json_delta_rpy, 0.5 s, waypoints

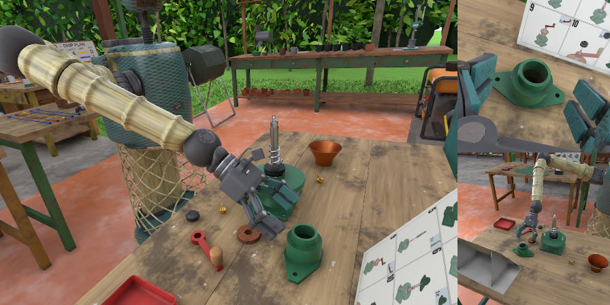R 975 -337 93, 80 19 -57, 23 -97 -1, 95. Base. Camera 1207 -730 453, -63 66 -41, 74 66 -8

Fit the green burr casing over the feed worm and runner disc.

{"arm": {"position": {"x": 49.1, "y": 11.1, "z": -40.4}}}
